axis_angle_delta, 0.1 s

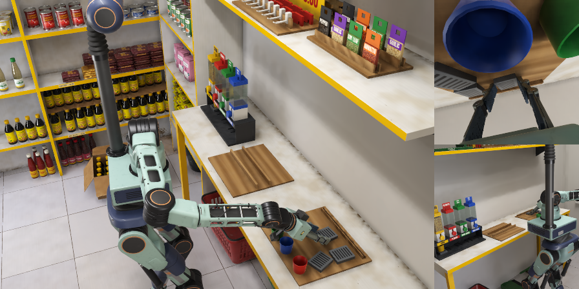R 577 -351 37, 73 18 -66, -23 97 1, 55. Base. Camera -9 -1430 1226, 17 81 -56, 97 -23 -3

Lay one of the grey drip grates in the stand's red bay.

position: 0.0 0.0 0.5; rotation: -0.45 0.89 -0.03 0.1; gripper: 4.7
